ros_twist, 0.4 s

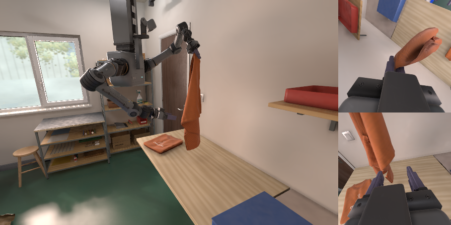R 450 -213 1241, 67 67 -30, 71 -71 0, 66. L 587 27 1643, 49 -31 -81, -72 38 -58, 7. Base. Camera 785 -1273 1587, -31 91 -27, 95 31 -2

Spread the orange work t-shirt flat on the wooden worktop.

right_twist: {linear: {x: -0.006, y: 0.003, z: -0.037}, angular: {x: 0.00, y: 0.00, z: 0.02}}
right_gripper: {position: 0.066}
left_twist: {linear: {x: -0.019, y: 0.005, z: -0.029}, angular: {x: 0.31, y: 0.55, z: 0.10}}
left_gripper: {position: 0.000}
cmd_vel: {linear: {x: 0.000, y: 0.000}, angular: {z: 0.000}}
